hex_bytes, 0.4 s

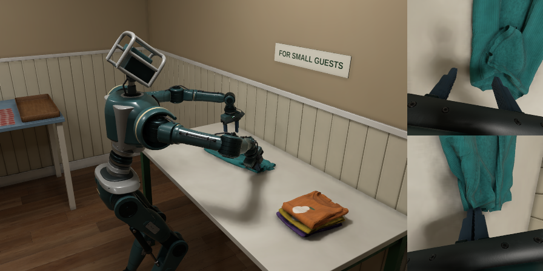R 276 840 1609, 35 83 43, 53 -56 64, 2. L 162 774 1929, 8 100 6, -84 10 -53, 66. Base. Camera 874, 0 38 92, 100 0 0

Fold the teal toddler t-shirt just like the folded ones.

8388236F29937B68A0FFF80080080080080080065E800800800
